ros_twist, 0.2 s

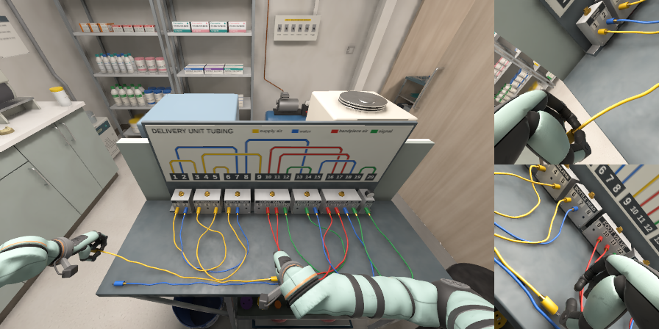R 304 -90 56, 0 0 -100, 100 7 0, 6, tips 15 26 90, 15 53 91, 5 36 62. L 358 460 65, 0 0 -100, -100 8 0, 0, tips 15 -31 90, 16 -45 91, 5 -37 53. Base. Head 0 38. Camera 93 2 643, 77 0 -64, 0 -100 0

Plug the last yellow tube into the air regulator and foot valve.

right_twist: {linear: {x: 0.001, y: 0.025, z: -0.038}, angular: {x: 0.00, y: 0.00, z: 0.00}}
right_gripper: {position: 0.006}
right_thumb: {thumb_x: 0.000, thumb_y: 0.000, thumb_z: 0.000}
right_index: {index_x: 0.000, index_y: 0.000, index_z: 0.000}
right_middle: {middle_x: 0.000, middle_y: 0.000, middle_z: 0.000}
left_twist: {linear: {x: 0.000, y: 0.000, z: 0.000}, angular: {x: 0.00, y: 0.00, z: 0.00}}
left_gripper: {position: 0.000}
left_thumb: {thumb_x: 0.000, thumb_y: 0.000, thumb_z: 0.000}
left_index: {index_x: 0.000, index_y: 0.000, index_z: 0.000}
left_middle: {middle_x: 0.000, middle_y: 0.000, middle_z: 0.000}
cmd_vel: {linear: {x: 0.000, y: 0.000}, angular: {z: 0.00}}
head: {pan: 0.00, tilt: 0.00}
